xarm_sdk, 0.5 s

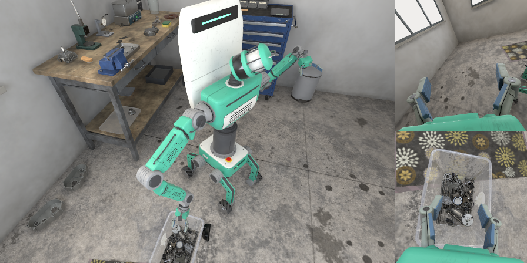R 175 -584 261, 24 -51 -83, -91 -43 0, 73. L 226 584 879, 80 -55 -23, -58 -80 -14, 116. Base. Camera 662 -838 1611, -53 47 -70, 68 73 -2
right.set_servo_cartesian([175.2, -584.4, 261.4, 179.8, -34.1, -64.7])
right.set_gripper_position(533)
left.set_servo_cartesian([225.5, 584.3, 879.1, -149.7, -74.3, -65.5])
left.set_gripper_position(850)
base.move(0.0, 0.0, 0.0)

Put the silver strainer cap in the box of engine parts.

right.set_servo_cartesian([174.9, -583.4, 262.6, 179.8, -34.2, -64.7])
right.set_gripper_position(555)
left.set_servo_cartesian([225.6, 584.4, 879.1, -149.6, -74.2, -65.6])
base.move(-0.1, 0.1, 0.0)
